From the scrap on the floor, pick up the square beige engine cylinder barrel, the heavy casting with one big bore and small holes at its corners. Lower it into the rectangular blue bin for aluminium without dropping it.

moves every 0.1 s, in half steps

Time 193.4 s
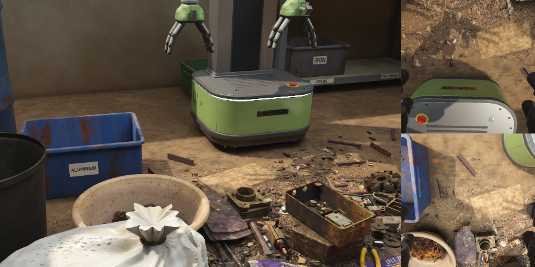C522 R493578636500600500595500530126t518426647i518574647m482574647r482426647e523509707 L580573635500600500405500470126t518574647i518426647m482426647r482574647e606514707

R500498502 L500498502
R505498493t500505500i500495500m500495500r500505500 L502498502
R516498480498500500500 L506500501
R527496460496498499500 L510500503
R541494441496498499500t500503500i500496500m500496500r500504500 L513498506
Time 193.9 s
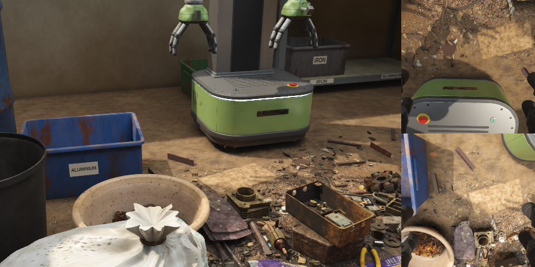C522 R497578630500600499595500531121t518431647i518568647m482568647r482432647e521509705 L581573635500600500405500470126t518574647i518426647m482426647r482574647e606514708

R549492425496498499500t500503500i500496500m500496500r500504500 L517498508
R555492421494498497500t500503500i500496500m500496500r500504500 L521500507
R556492419494498497500t500503500 L523500507
R556492417494498497500t500506502i500490502m500490502r500510502 L525498509
R556492417494498497500t500501500i500500499m500500499r500500499 L528500511
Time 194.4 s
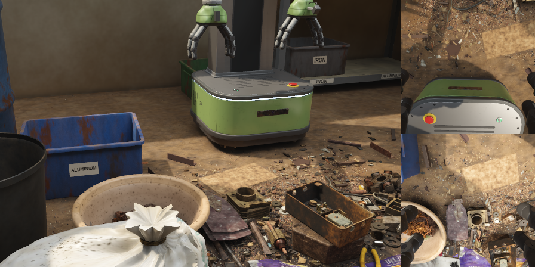C522 R512576607502600494594500533107t518437648i518561648m482561648r482439648e517509689 L587573637500600500405500470126t518574647i518426647m482426647r482574647e608515711

R556492417494498497500t500503501i500493501m500493501r500507501 L528500511
R555492419494498499500t500498499i500505499m500505499r500495499 L525498509
R556492419494498497500 L521498507
R556490419494498497500t500498499 L519500506
R553492421494498497500i500502499m500502499r500498499 L515500506
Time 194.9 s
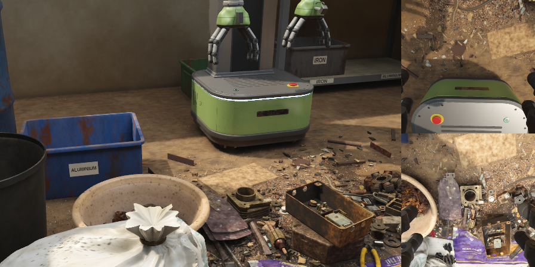C522 R528575584504599490594500535112t518436647i518564647m482564647r482436647e520506669 L594573639500600500405500470126t518574647i518426647m482426647r482574647e610516714

R546492432494498499500 L509500505
R536492447494498499500
R522494469
R509496489 L500498502
hold
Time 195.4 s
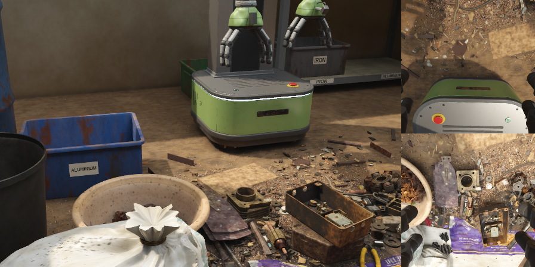C522 R535574574505599487593500536112t518436647i518564646m482564646r482436646e522503659 L594573640500600500405500470126t518574647i518426647m482426647r482574647e610516715

R500498500
hold
R500500502 L500502500
R500506502e500510500 L500506500e500508500
R500514502e500520498 L500514502e500518500
R500520500e500526498 L500522502e500524500
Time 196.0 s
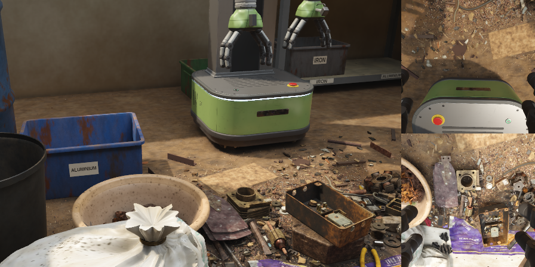C522 R535576574505599487593500536112t518436647i518564646m482564646r482436646e522505659 L594575640500600500405500470126t518574647i518426647m482426647r482574647e610517715

R500528500e500530498 L500528500e500530500
R500536502e500536498 L500536500e500538500
R500542502e500542500 L500542502e500544500
R500546502e500546498 L500548502e500544500
R500552502e500546498 L500554502e500544500
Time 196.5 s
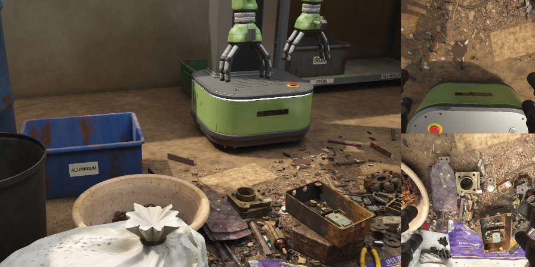C522 R535587574505599487593500536112t518436647i518564646m482564646r482436646e522515659 L594585640500600500405500470126t518574647i518426647m482426647r482574647e610528715

R500550502e500544498 L502550500e500544500
R500544500e500544498 L502544500e500544500
R500540500e500544498 L500542500e500544500
R500542502e500544500 L500542502e500544500
R500542502e500544500 L500542502e500544500
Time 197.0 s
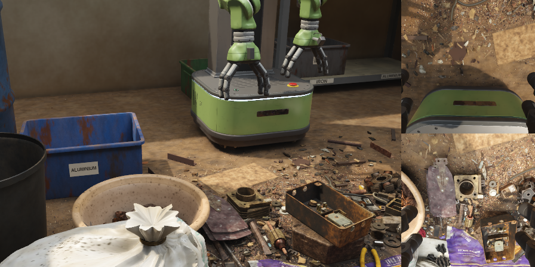C522 R535600574505599487593500536112t518436647i518564646m482564646r482436646e522527659 L594598639500600500405500470126t518574647i518426647m482426647r482574647e610540715

R500542500e500544498 L500542502e500544500
R500542500e500544498 L500544500e500544500
R500540502e500544500 L500542500e500544500
R500540502e500542500 L500542500e500544500
R500542500e500542498 L500542502e500544500
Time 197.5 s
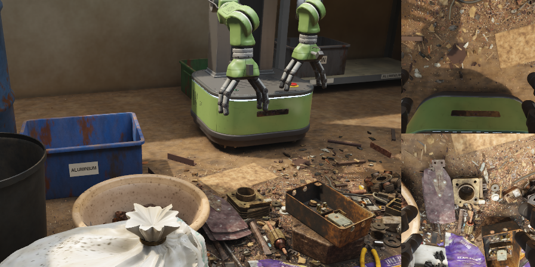C522 R535611574505599487593500536112t518436647i518564646m482564646r482436646e522539659 L594610639500600500405500470126t518574647i518426647m482426647r482574647e610552715

R500542500e500544498 L500542502e500544500
R500542500e500544498 L500542500e500544500
R500542502e500544500 L500544500e500544500
R500540502e500544500 L500542502e500544500
R500540500e500544498 L500542502e500544500
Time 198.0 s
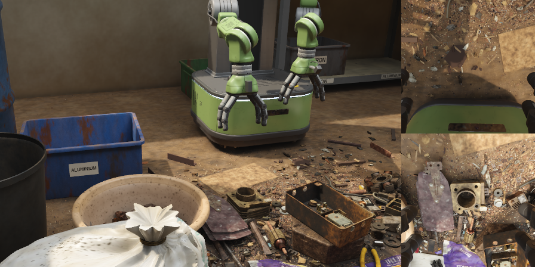C522 R535624575505599487593500536112t518436647i518564646m482564646r482436646e522551659 L594622640500600500405500470126t518574647i518426647m482426647r482574647e610564715

R500542500e500544498 L500542500e500544500
R500544500e500544498 L500544500e500544500
R500542502e500544500 L500542500e500544500
R500544502e500544500 L500544500e500544500
R500542500e500544498 L500542500e500544500
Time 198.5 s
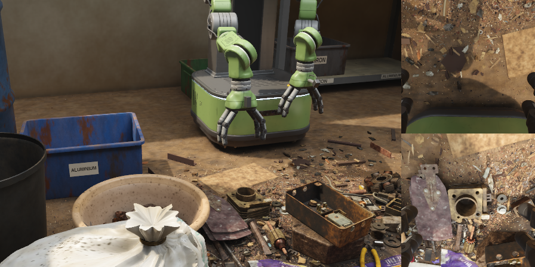C522 R535636575505599487593500536112t518436647i518564646m482564646r482436646e522563659 L594634639500600500405500470126t518574647i518426647m482426647r482574647e610576715

R500540500e500544498 L500542502e500544500
R500540500e500544500 L500542502e500544500
R500542502e500544500 L500542500e500544500
R500542500e500544498 L500542500e500544500
R500544500e500544498 L500544500e500544500
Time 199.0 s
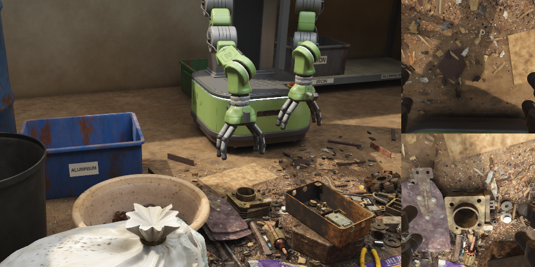C522 R535648574505599487593500536112t518436647i518564646m482564646r482436646e522575659 L594646640500600500405500470126t518574647i518426647m482426647r482574647e610588715

R500540500e500544500 L500542500e500544500
R500536502e500542500 L500536500e500544500
R500528502e500540500 L500528500e500542500
R500522500e500530500 L500522500e500530500
R500514500e500518498 L500514500e500518500
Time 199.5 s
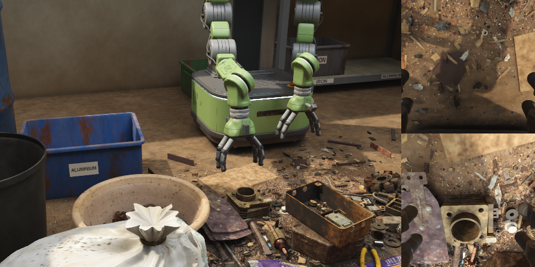C522 R534657575505599487593500536112t518436647i518564646m482564646r482436646e522586659 L594655640500600500405500470126t518574647i518426647m482426647r482574647e610599715

L500508500
hold
hold
L500500502
hold
hold
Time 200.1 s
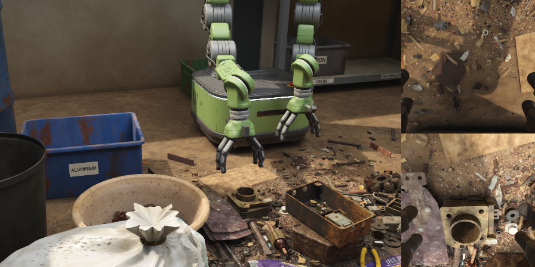C522 R534658575505599487593500536112t518436647i518564646m482564646r482436646e522587659 L594656640500600500405500470126t518574647i518426647m482426647r482574647e610599715

R503506494496500497500
R506512485489500495500
R509522477479498493500
R512532466468496488500
R512544468464496486500
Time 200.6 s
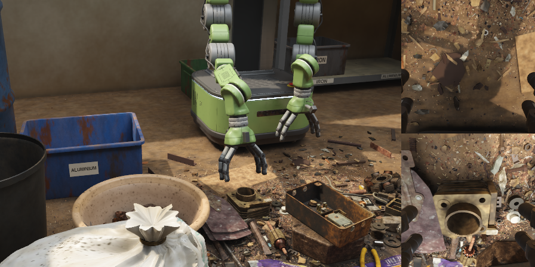C522 R537664568513595470593499537112t518436647i518564646m482564646r482436646e522589661 L594656640500600500405500470126t518574647i518426647m482426647r482574647e610599715

R509548473464498486500
R506546481471498490500
R503540490481498494500
R501532494490500497500
R502524498
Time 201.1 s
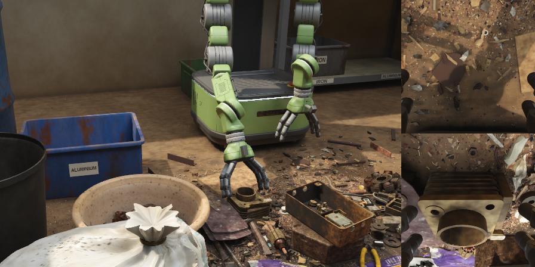C522 R539675564519587454592500539112t518436647i518564646m482564646r482436646e521593664 L594656640500600500405500470126t518574647i518426647m482426647r482574647e610599715

R502512498
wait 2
Rt500502500i500499500m500499500r500502500
Rt500506500i500495500m500495500r500505500
Ri500495500m500495500r500505500
Ri500495500m500495500r500505500
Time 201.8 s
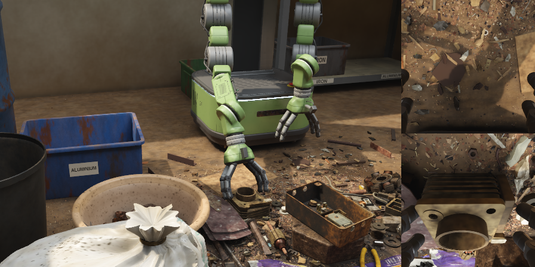C522 R539676563519587454592500539104t518441647i518561646m482561646r482440646e521593664 L594656640500600500405500470126t518574647i518426647m482426647r482574647e610599715

Ri500495500m500495500r500505500
Rt500501500i500494500m500494500r500506500
Rt500502500i500494500m500494500r500506500
Rt500498500i500499500m500494500r500506500
Rm500494500r500506500
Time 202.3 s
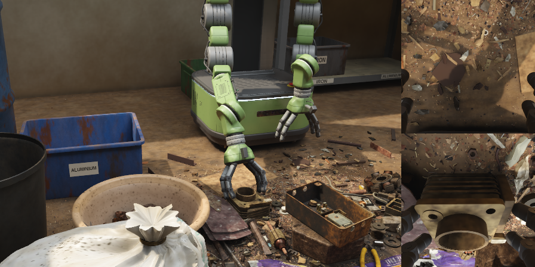C522 R539676563519587454592500538100t518441647i518557646m482552646r482448646e521593664 L594656640500600500405500470126t518574647i518426647m482426647r482574647e610599715

Rm500494500r500506500
Rm500494500r500506500
Rm500494500r500506500
Rm500494500r500506500
Rm500495500r500505500
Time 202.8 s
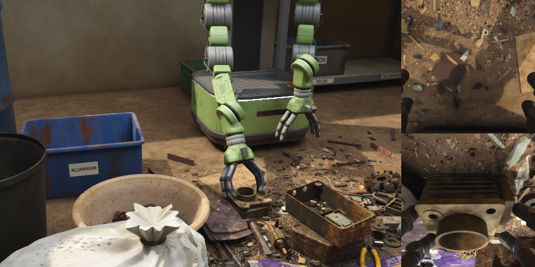C522 R539676563519587454592500538102t518439647i518557646m482544646r482455646e521593664 L594656640500600500405500470126t518574647i518426647m482426647r482574647e610599715

Rm500495500r500501500
Rm500495500
Rm500495500
Rm500495500
Rm500495500
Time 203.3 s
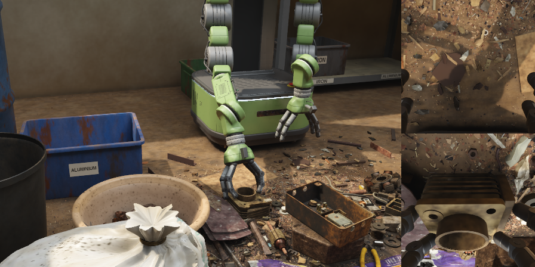C522 R539676563519587454592500538102t518439647i518557646m482537646r482455646e521593664 L594656640500600500405500470126t518574647i518426647m482426647r482574647e610599715

Rm500495500
Rm500495500
Rm500495500
Rm500495500
Rm500495500
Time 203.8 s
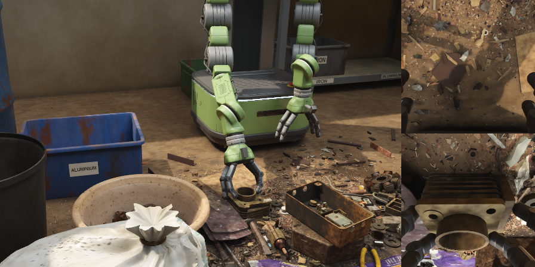C522 R539676563519587454592500538102t518439647i518557646m482530646r482455646e521593664 L594657640500600500405500470126t518574647i518426647m482426647r482574647e610599715

Rm500495500
Rt500516500i500488501m500491498r500511500
Rt500528499i500470500m500475492r500528496
Rt500538496i500454494m500462483r500543489
Rt500537495i500450492m500459481r500544487
hold
Rr500542487
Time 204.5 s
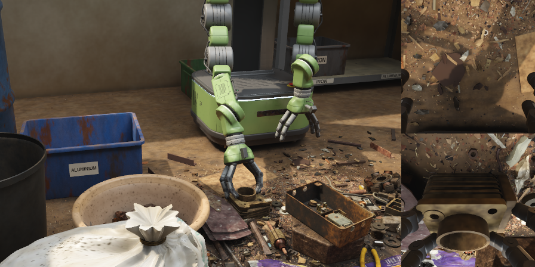C522 R539676563519587454592500538094t519446646i518556646m482529646r482459646e521593664 L594657640500600500405500470126t518574647i518426647m482426647r482574647e610599715

R500492502t500535496
R500482502
R500462498
R499440494
R497418494
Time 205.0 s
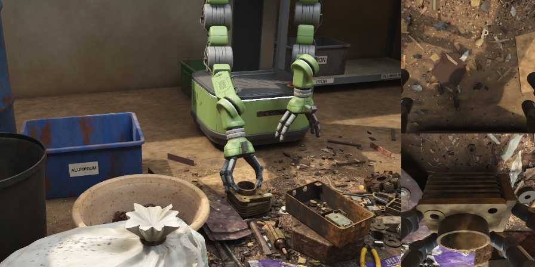C522 R539669564519587455592500539094t519446646i518556646m482529647r482459646e520593666 L594657640500600500405500470126t518574647i518426647m482426647r482574647e610599715

R490400501
R484404502
R482420502i500449492m500458480
R486450502
hold
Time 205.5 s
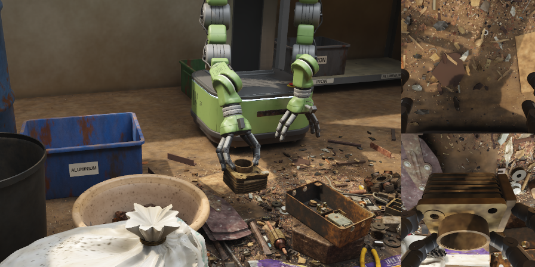C522 R535652565519587455592500539094t519446646i518556646m482529647r482459646e519592670 L594657640500600500405500470126t518574647i518426647m482426647r482574647e610599715

hold
hold
R488468503498504498500
R475446509498512498500
R459422513496518500500
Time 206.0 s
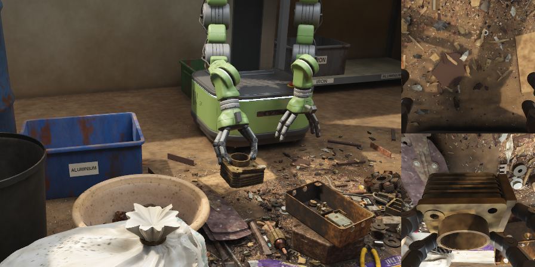C522 R532646566517587453594499533094t519446646i518556646m482529647r482459646e519592672 L594657640500600500405500470126t518574647i518426647m482426647r482574647e610599715

R444414519498522500500
R432412522498524500500
R425416527498524500500
R417426530498524500500
R409436531498524500500
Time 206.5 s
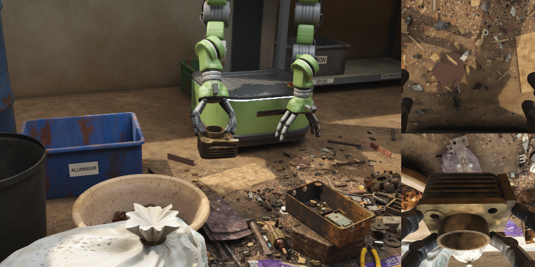C522 R514628572507587451599500514094t519446646i518556646m482529647r482459646e516590678 L594657640500600500405500470126t518574647i518426647m482426647r482574647e610599715

R403450532500526500500
R399460534498526500500
R398472537498524500500
R395480535498524502500
R395486535498526502500
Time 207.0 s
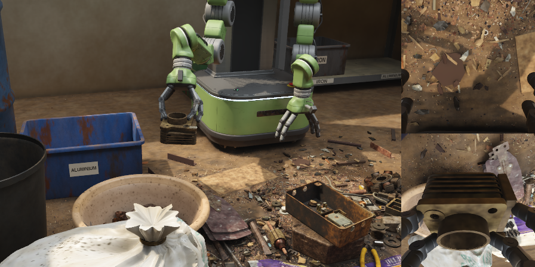C522 R484620581495587451599500489094t519446646i518556646m482529647r482459646e513589681 L594657640500600500405500470126t518574647i518426647m482426647r482574647e610599715

R398490537498526500500
R398490537498524500500
R396492537498524502500
R396490537498526502500
R398490537500526502500
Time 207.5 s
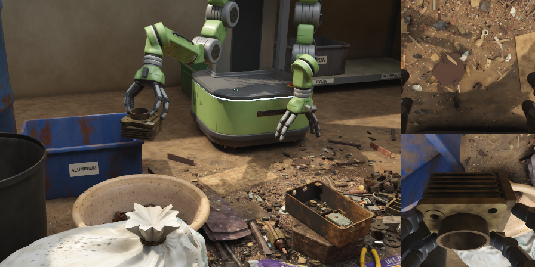C522 R458620590486587453595499469094t519446646i518556646m482529647r482459646e508588681 L594657640500600500405500470126t518574647i518426647m482426647r482574647e610599715

R397490535498526502500
R398492537498524502500
R398490537498524502500e464502486 Le500498500
R397490535498526502500e460500485
R397496535498526502500
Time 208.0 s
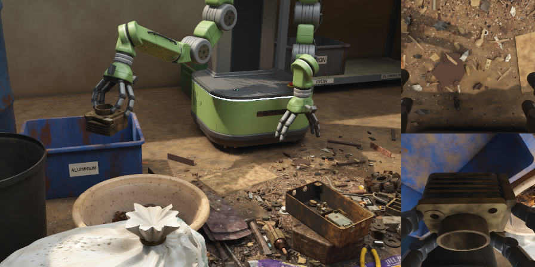C522 R427621600474587458584499446094t519446646i518556646m482529647r482459646e499587677 L594657640500600500405500470126t518574647i518426647m482426647r482574647e610599715

R401506534500522502500
R409528531500514502500
R421550528
R444576521
R467590514
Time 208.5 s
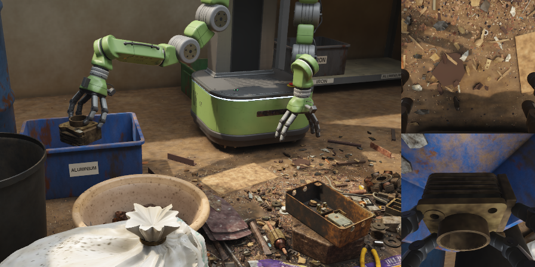C522 R406636607471587461579499439094t519446646i518556646m482529647r482459646e488586675 L594657640501600500405500470126t518574647i518426647m482426647r482574647e610599715

R487598508
R496598502
R502596500
R504590500
R506574499
